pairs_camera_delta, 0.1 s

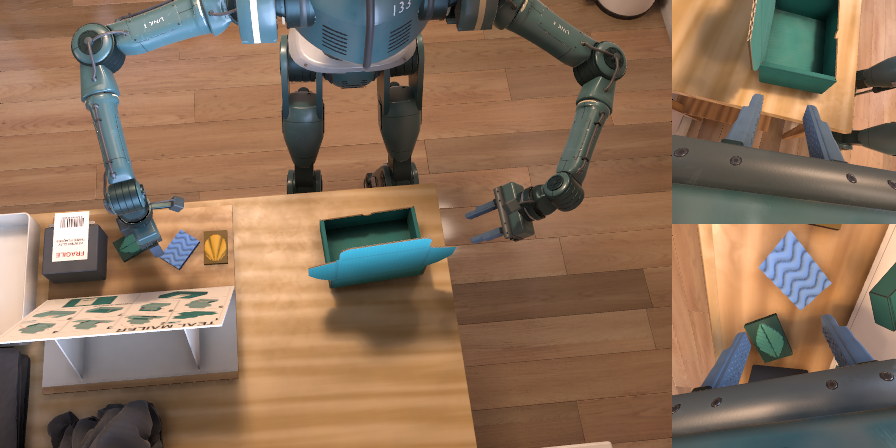R -409 26 1555, -2 37 93, 45 83 -33, 79. L 298 7 1510, -72 33 61, -14 -93 35, 45. Base. Camera 2323, 2 -36 -93

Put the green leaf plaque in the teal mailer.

R: position x=-62 y=-2 z=+9 rotation rx=+1.2 ry=-3.0 rz=-8.5 | L: position x=+0 y=+0 z=+0 rotation rx=+0.1 ry=+0.0 rz=+0.0 | base forward=+0 left=+0 turn_left=+0.0
